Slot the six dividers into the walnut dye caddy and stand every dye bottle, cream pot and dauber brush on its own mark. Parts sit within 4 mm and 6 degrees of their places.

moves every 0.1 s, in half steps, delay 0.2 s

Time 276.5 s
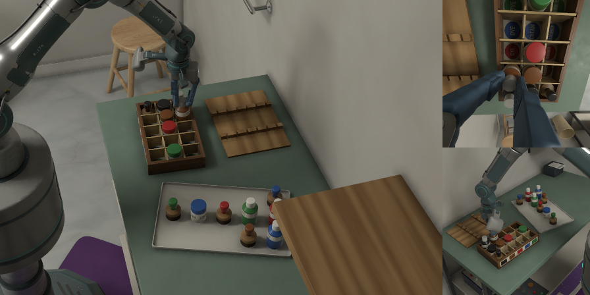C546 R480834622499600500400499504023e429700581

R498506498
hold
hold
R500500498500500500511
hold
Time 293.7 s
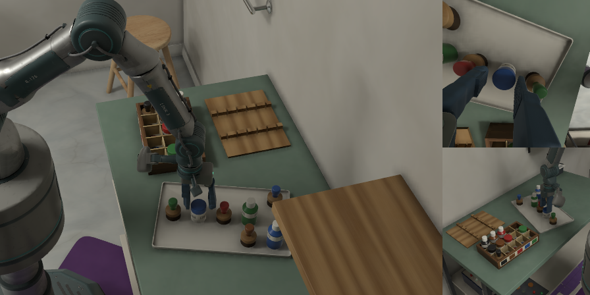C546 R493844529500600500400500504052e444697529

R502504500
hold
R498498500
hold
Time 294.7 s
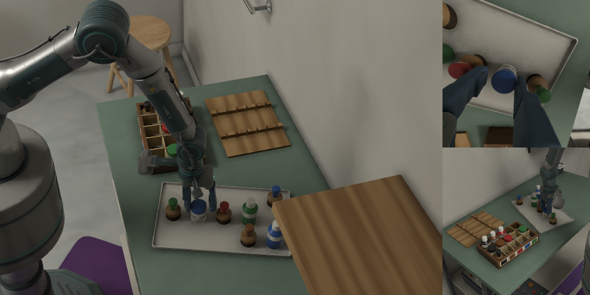C546 R493846528500600500400500504048e445699529

hold
hold
R498498500500500498507
hold
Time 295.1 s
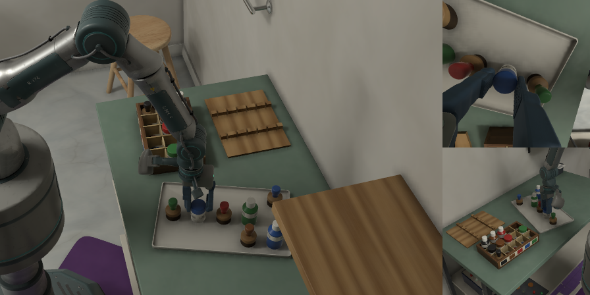C546 R494846528500600500400500504040e445699529

hold
hold
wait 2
R496478502
R494460506
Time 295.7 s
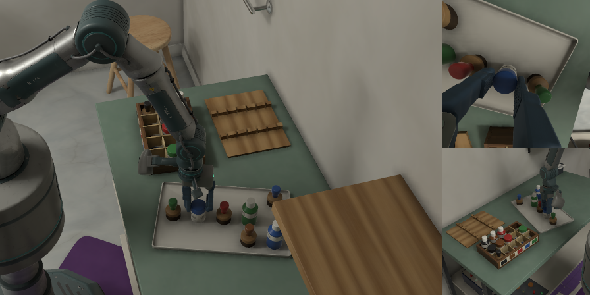C546 R494846528500600500400500504041e445699529

R489448524
R481452545
R472456573
R467460593
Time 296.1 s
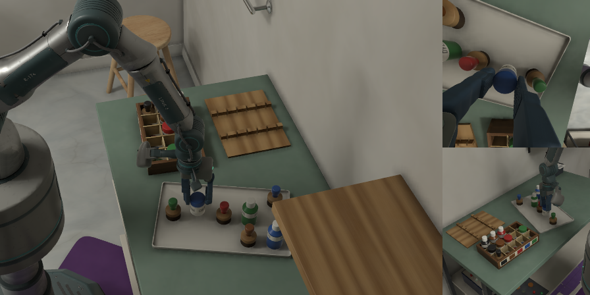C546 R492839531500600500400501504041e442695530

R461462605
R461462607
R461462607
R461464607
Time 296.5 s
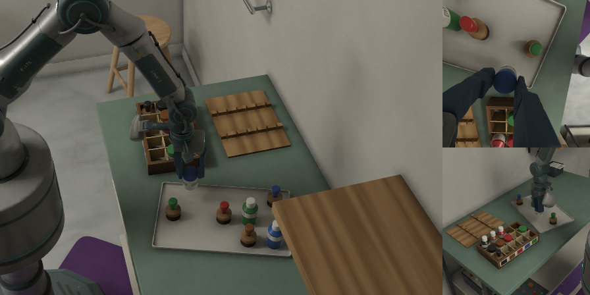C546 R486831550501600499400501504041e435688540

R461472609
R461480611
R461490609
R463496605
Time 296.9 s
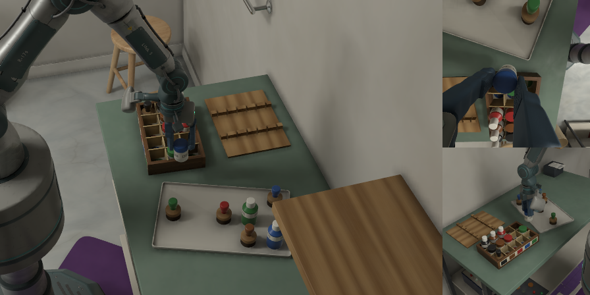C546 R479825571500600499400500504041e427683552

R469504587
R476514567
R485530538
R493538518
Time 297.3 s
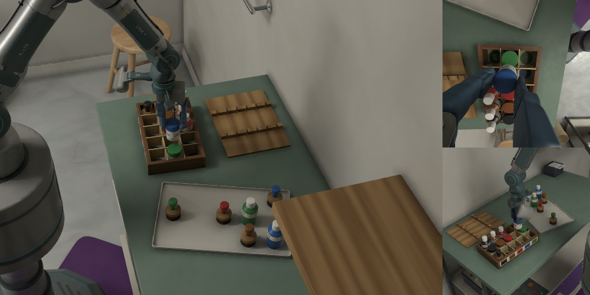C546 R472826590500600499400500504041e423684562

R496528504
R498510500502500500500
hold
hold
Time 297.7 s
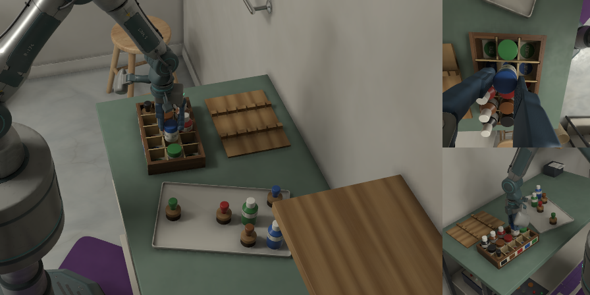C546 R471832594500600499400500504041e425688567

hold
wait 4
R500504498
R502510498
R502514498
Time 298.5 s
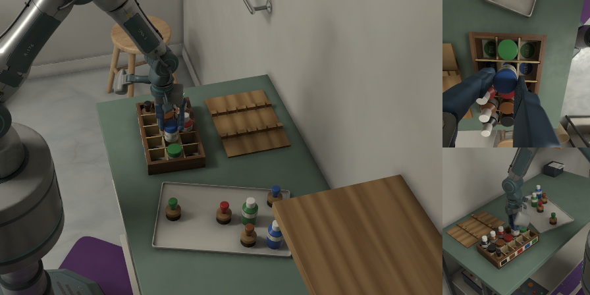C546 R471832594500600500400500504041e426688567

R500516498
R498524498
R498534498
R498538500
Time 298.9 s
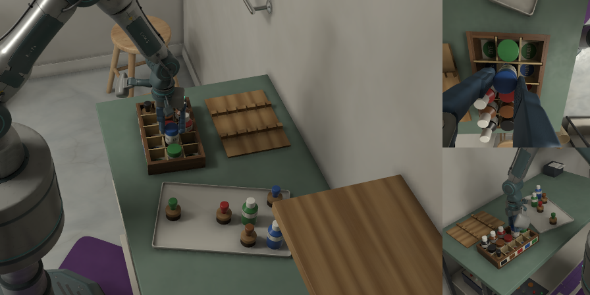C546 R472835594500600500400500504041e428690568

R498534500
R498526500
R498516498
R498506498
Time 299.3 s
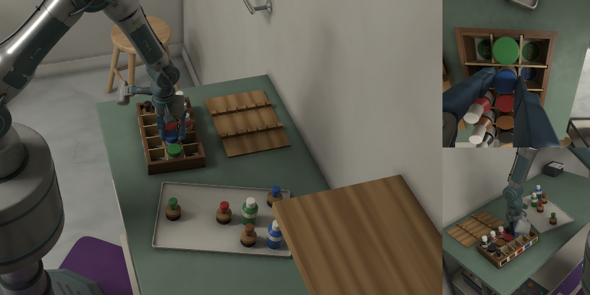C546 R472843594500600500400500504041e431695570

hold
hold
R500498500500500500511
hold
hold
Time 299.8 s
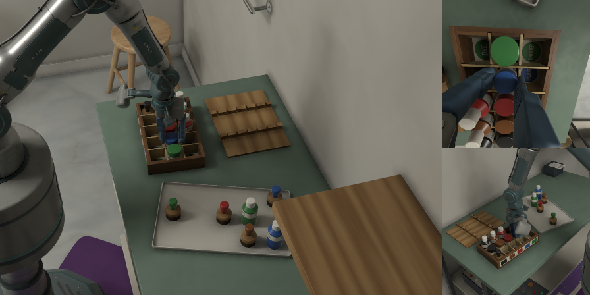C546 R471845594500600500400500504041e433696571

hold
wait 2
R496494500
R496488500
R496480498
